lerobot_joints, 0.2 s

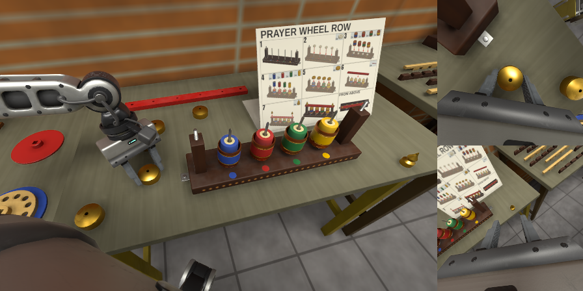R joints 89 93 -62 130 -95 71 32, 414 -339 1017, 70 10 -71, 15 -99 0, 43. L joints 67 85 -83 129 -87 74 -73, 285 284 776, -11 -24 -97, -91 41 0, 50. Torso joints 297. Base. Head 22 49. Camera 112 30 1167, 61 25 -75, 38 -93 0
{"right_j1.pos": 89.0, "right_j2.pos": 93.1, "right_j3.pos": -62.1, "right_j4.pos": 130.4, "right_j5.pos": -95.2, "right_j6.pos": 71.3, "right_j7.pos": 31.8, "right_grip.pos": 40, "left_j1.pos": 67.4, "left_j2.pos": 85.4, "left_j3.pos": -83.0, "left_j4.pos": 128.8, "left_j5.pos": -86.6, "left_j6.pos": 74.2, "left_j7.pos": -73.2, "left_grip.pos": 45, "t1.pos": 296.9, "forward.pos": 0.0, "left.pos": 0.0, "turn_left.pos": 0.0, "pan.pos": 22.2, "tilt.pos": 48.7}

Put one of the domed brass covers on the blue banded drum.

{"right_j1.pos": 89.0, "right_j2.pos": 93.1, "right_j3.pos": -62.1, "right_j4.pos": 130.4, "right_j5.pos": -95.2, "right_j6.pos": 71.3, "right_j7.pos": 31.8, "right_grip.pos": 40, "left_j1.pos": 67.7, "left_j2.pos": 85.5, "left_j3.pos": -82.6, "left_j4.pos": 129.0, "left_j5.pos": -86.1, "left_j6.pos": 74.7, "left_j7.pos": -73.1, "left_grip.pos": 42, "t1.pos": 296.9, "forward.pos": 0.0, "left.pos": 0.0, "turn_left.pos": 0.0, "pan.pos": 22.3, "tilt.pos": 48.7}
